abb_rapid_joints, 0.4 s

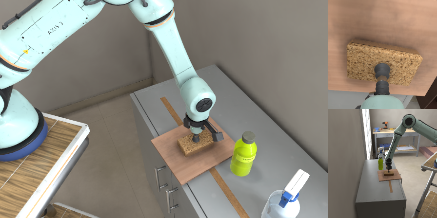R joints 57 54 3 107 -6 19 -119, 502 -527 40, 0 0 -100, -94 35 0, 40. Camera -32 -651 755, 64 28 -72, 34 -94 -6
MoveAbsJ [57.2,53.7,2.6,107.2,-6.4,19.2,-119.3], vmax, fine, tool0;
g_MoveTo 40.0;

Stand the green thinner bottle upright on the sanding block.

MoveAbsJ [49.6,47.9,-4.8,112.9,-7.1,13.9,-115.5], vmax, fine, tool0;
